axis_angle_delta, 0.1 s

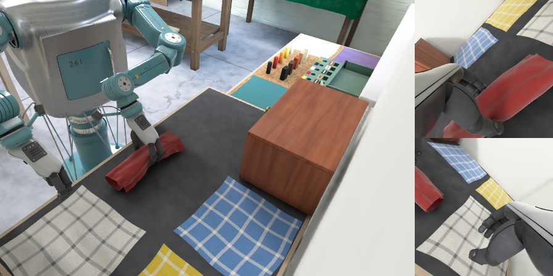R 555 -325 103, 0 0 -100, 99 14 0, 36, tips 15 22 125, 21 72 125, 4 72 125. L 576 -72 47, 0 1 -100, -99 -14 0, 51, tips 14 -4 124, 22 -69 126, 4 -70 125. Base. Camera 1104 -426 687, -48 57 -67, 73 68 6

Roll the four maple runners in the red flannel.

right position: 0.0 0.0 0.0; gripper: 3.6; thumb: 0.0 0.0 0.0; index: 0.0 0.0 0.0; middle: 0.0 0.0 0.0
left position: -0.1 0.2 0.0; gripper: 3.6; thumb: 0.2 -2.0 -0.1; index: -0.1 1.5 -0.4; middle: 0.0 0.3 -0.1
base: 0.0 0.0 0.0
